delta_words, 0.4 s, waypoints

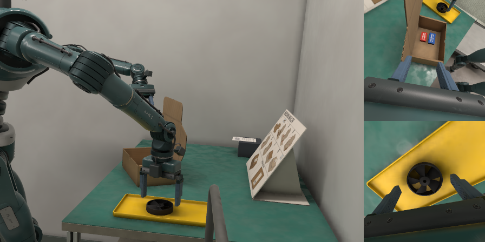R -39 446 1077, 1 100 0, 89 -1 -45, 109. L -143 259 1583, 25 71 -66, -93 -1 -37, 55. Base. Camera 1251, 1 19 98, 100 -6 0

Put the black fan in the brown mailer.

R left 2 down 25 near 2 tipaway 0 L right 0 B500500500
